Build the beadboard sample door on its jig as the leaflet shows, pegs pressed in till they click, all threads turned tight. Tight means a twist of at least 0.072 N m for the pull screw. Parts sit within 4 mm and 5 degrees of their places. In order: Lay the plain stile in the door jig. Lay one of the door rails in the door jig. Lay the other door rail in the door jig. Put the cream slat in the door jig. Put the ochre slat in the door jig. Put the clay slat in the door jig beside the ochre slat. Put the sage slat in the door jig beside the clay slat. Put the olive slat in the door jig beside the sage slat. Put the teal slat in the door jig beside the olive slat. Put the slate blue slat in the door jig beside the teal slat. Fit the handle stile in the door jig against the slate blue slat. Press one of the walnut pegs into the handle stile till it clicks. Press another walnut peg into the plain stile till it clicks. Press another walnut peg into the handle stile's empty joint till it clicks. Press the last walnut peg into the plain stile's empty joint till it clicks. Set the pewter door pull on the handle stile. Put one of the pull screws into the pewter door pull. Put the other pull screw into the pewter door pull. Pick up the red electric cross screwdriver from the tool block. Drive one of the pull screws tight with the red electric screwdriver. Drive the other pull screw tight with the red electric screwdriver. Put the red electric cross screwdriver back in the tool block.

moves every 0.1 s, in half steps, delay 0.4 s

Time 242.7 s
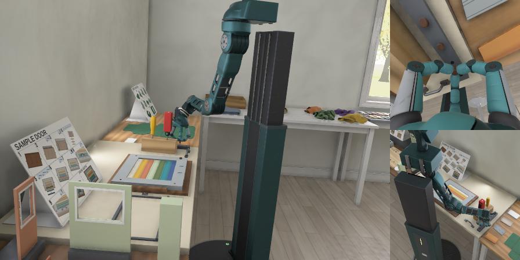C514 R487635718499600501587501549009t500488635i511506635m489506635e530571667

R520498380506464502500
R486502379506462500500
R457502388503462497500
R430502401501462496500
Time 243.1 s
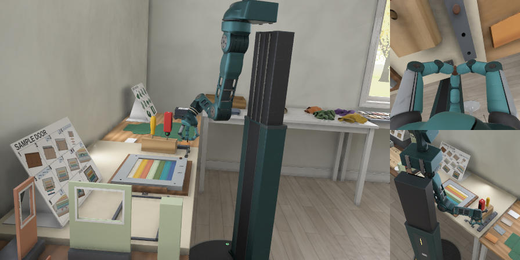C514 R499630704494600502578504562009t500488635i511506635m489507635e537576655

R409502412498462493500
R393504425497464492500
R384504433495466493500
R378504436497468495500
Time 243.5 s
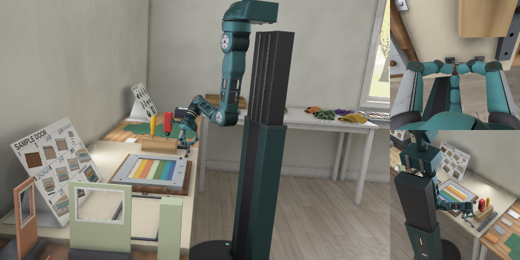C514 R494630680493600504558501581009t500488635i511506635m489506635e543579637

R377504440497468497500
R377506443498468499500
R377506446497470500500
R388504452497474500500
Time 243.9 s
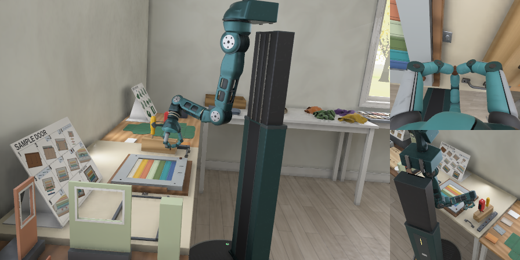C514 R473631665499600502536499593009t500488635i511506635m489506635e536578641

R405502460497478500500
R430502471499484502500
R456500480499490502500
R481500491499494502500
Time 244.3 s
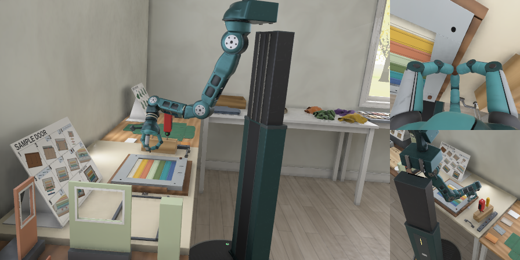C514 R448632653500600501514499599009t500488635i511506635m489506635e515573647

hold
hold
R499500502
R499502502
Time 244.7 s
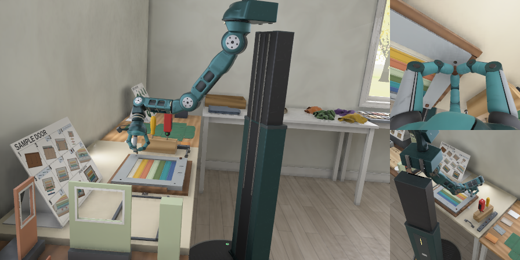C514 R435633648501600500504500600009t500488635i511506635m489506635e499565648

R499506502500500503500
R500510500499500504500
R500512500
R500512500
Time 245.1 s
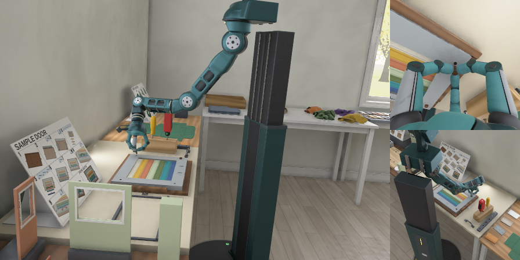C514 R435633648500600500503500600009t500488635i511506635m489506635e498564648

R500510500
R500512500
R500512500
R500512500
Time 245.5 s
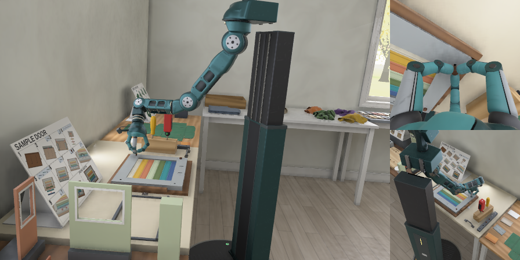C514 R435635648498600499503501600009t500488635i511506635m489506635e499564648

R500510500i495497498m505495497
R500510500m505495497
Rm505495497
Ri495497496m505495496
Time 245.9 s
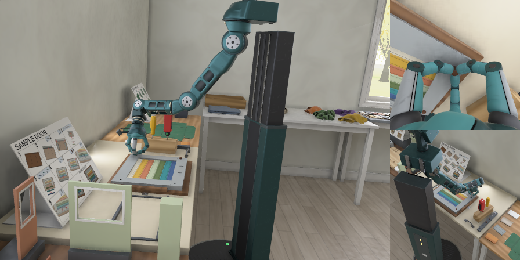C514 R435637648498600499503501600009t500487635i511506635m489506635e498564648

Rt500503499i495497497m505497498
hold
Rt500502499i497498498m503498498
R501498498t500500499i500500499m500500499
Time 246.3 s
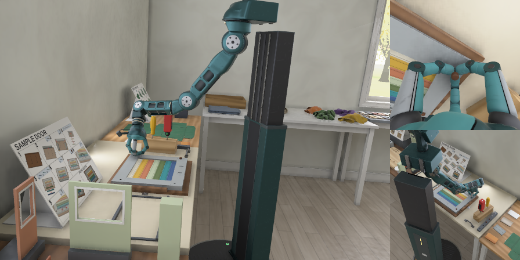C514 R435639648498600499503501600004t500489635i509505635m491505634e497564648

R500496500t500499500i501500500m499501500
R500492500t500498500i502501500m498501500
R500486500501500498500
R501484498
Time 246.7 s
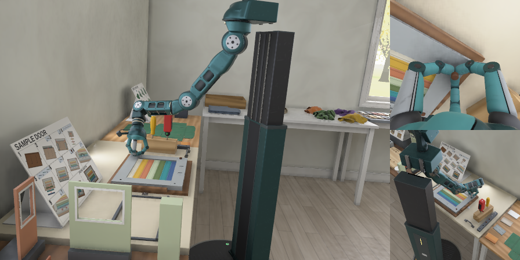C514 R435638648498600499503501600004t500489635i509505635m491505635e497564648

R501486498500500497500i501501500
R500492500t500499501i502501501m499501501
R499496502t500498501m498501501
hold
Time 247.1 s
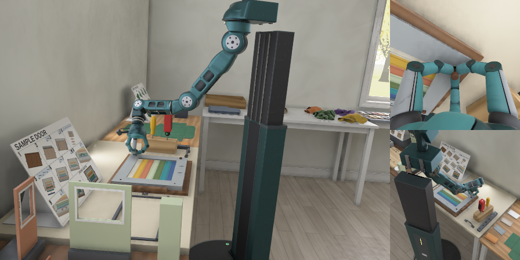C514 R435636648499600500503500600008t500488635i510506635m490506635e498564648

Rt500504501i497498501m503498501
Rm503498501
Ri496498500
Rt500502500
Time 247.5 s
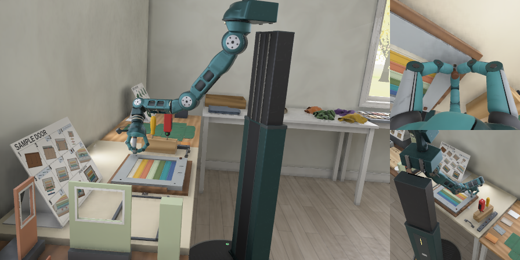C514 R435635648500600499503501600011t500486636i512507636m488507635e498564648

Rt500505496i493496494m507496494
Rt500511490i485491486m516491486
R500498500t500517485i478488477m522487477
Rt500515487i479488480m521488480
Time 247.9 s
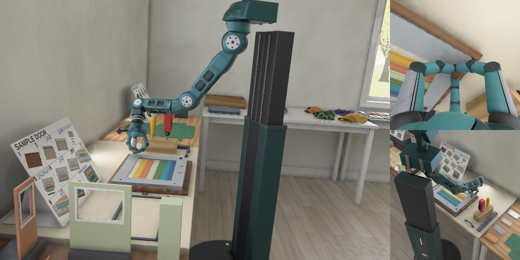C514 R435635648500600499503501600005t500490637i510506637m490506637e498564648

R500500500t500515488
R500502500
R500504500
R500510500
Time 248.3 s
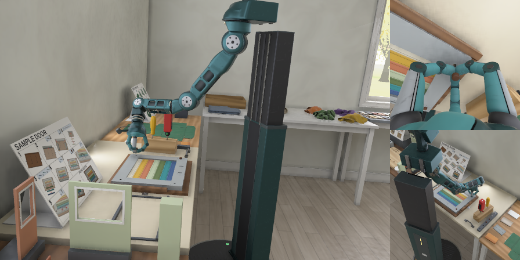C514 R435635648500600499503501600002t500492635i508505635m492505635e498564648

R500514500
R500514500
R500514500
R498512499
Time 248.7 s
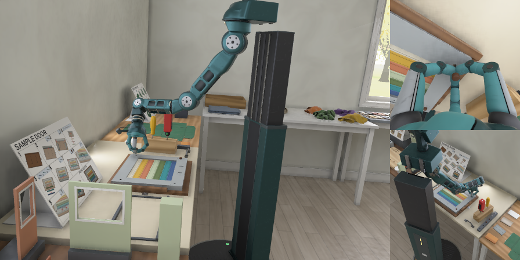C514 R435635648500600499503501600002t500492635i508505635m492505635e498564648

R500508500
hold
hold
hold
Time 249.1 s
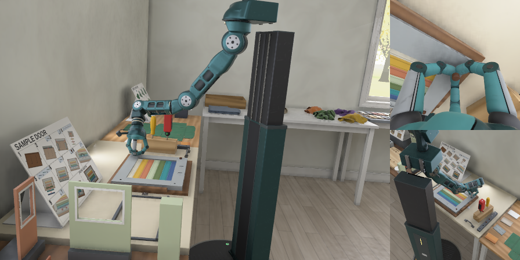C514 R435639648500600499503501600002t500492635i508505635m492505635e497563648

R500502500
R498504499
R498506499
R498508499
hold
R500508500
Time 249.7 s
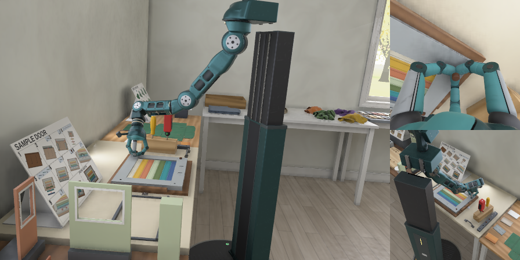C514 R435639648500600499503501600002t500492635i508505635m492505635e496563649

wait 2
R500510500
R500512500
R500514500t500514489i480489481m521488480
R500516500501500498500
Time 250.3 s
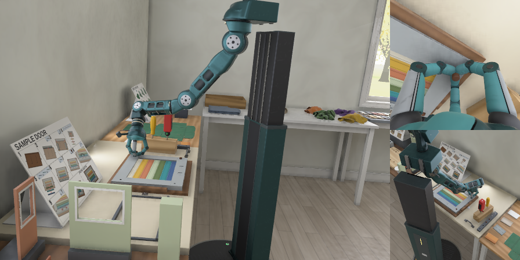C514 R435639648500600500503500600001t500492635i508505635m492505635e496563649

hold
hold
hold
hold
hold
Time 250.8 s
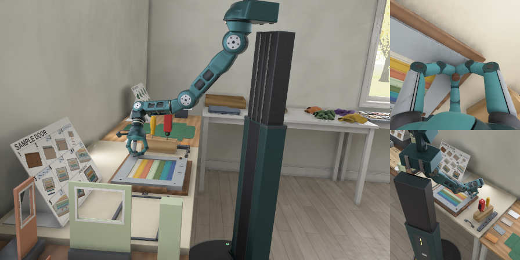C514 R435639648499600500503500600001t500492634i508505635m492505635e496562649

hold
hold
hold
R500518500
R500520500
R500522500
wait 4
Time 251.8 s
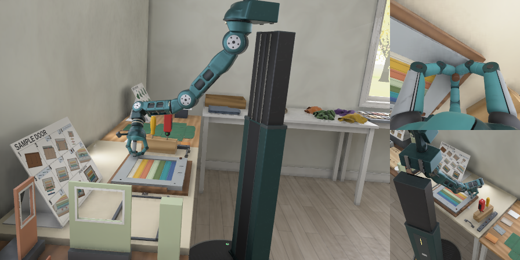C514 R435639648499600500503500600001t500492634i508505634m492505634e495562649

R501522498
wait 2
R500524500
R500526500
R501528498
R501530498
Rt500514489m520488482
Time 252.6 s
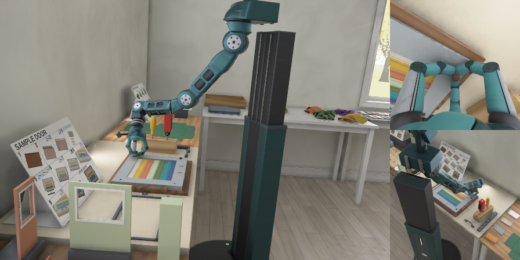C514 R435639648499600500503500600001t500492634i508505634m492505634e495562649

hold
hold
hold
hold
hold
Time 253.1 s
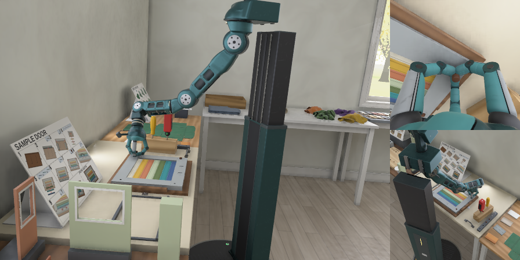C514 R435640648499600500503500600001t500492633i508505634m491505633e495562649

R501530498
R501532498
R501534498
R501536498
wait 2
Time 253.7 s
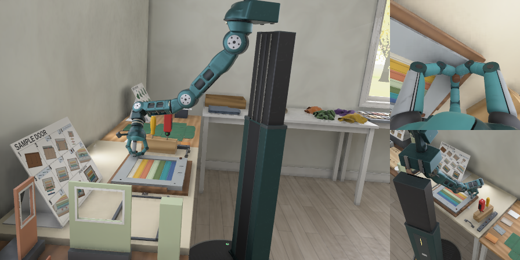C514 R435640648499600500503500600001t500492633i508505633m491505633e495562649

R501532498
R501526498
R501518498
R501510498
R501500498
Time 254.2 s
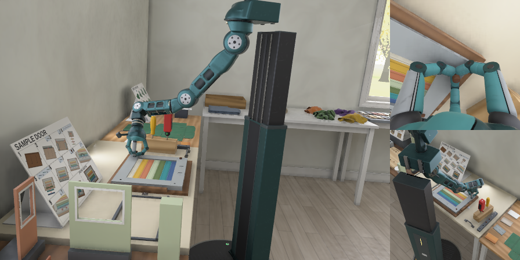C514 R435640648499600500503500600001t500492632i508505633m491505632e494561649

R501492498
R501484498
R503478500
R503476500
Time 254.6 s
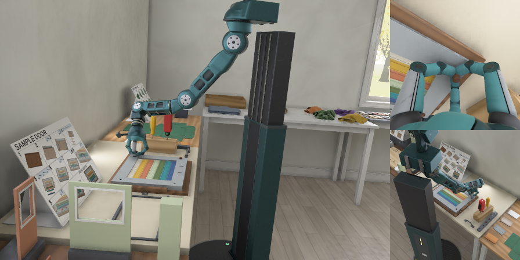C514 R435640648500600500503500600001t500493633i508505633m491505633e496562649

R503478500
R501484498
R500490500500502500500
hold
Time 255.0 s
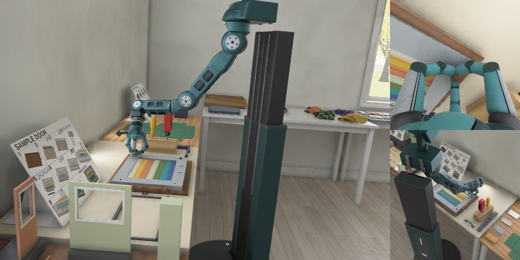C514 R435637648500600500503500600001t500493634i508505634m491505634e497564648

R500498500
hold
hold
R500506500
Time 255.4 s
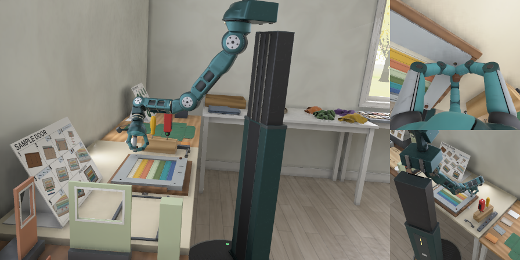C514 R435633648500600500504500600001t500493634i508505634m491505634e498564648

R500510500
R500514500
R500516500500498500500
R500516500
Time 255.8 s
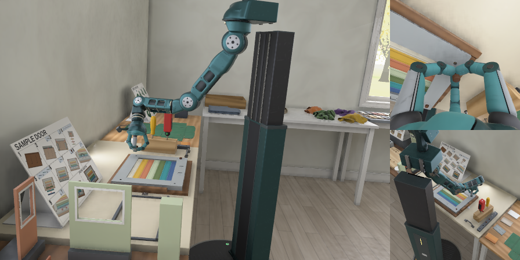C514 R435633648500600500504500600001t500493634i508505634m491505634e499564648

R500512500t500511492i484491487m516491487
Rt500504497i494496496m506496496
R500502500t500499500i499500500m501500500
Ri501500499m499500499
